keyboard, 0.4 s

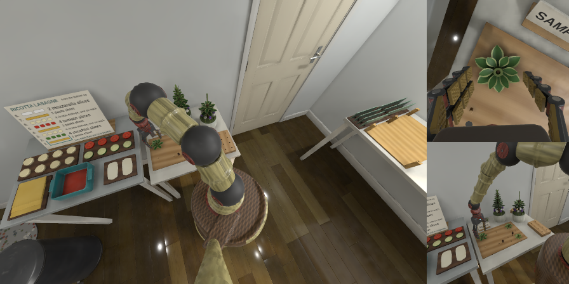R -426 895 536, 0 100 0, 64 0 76, 84. Base. Camera 959, 0 86 51, 100 0 0

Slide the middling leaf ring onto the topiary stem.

> f5 w1
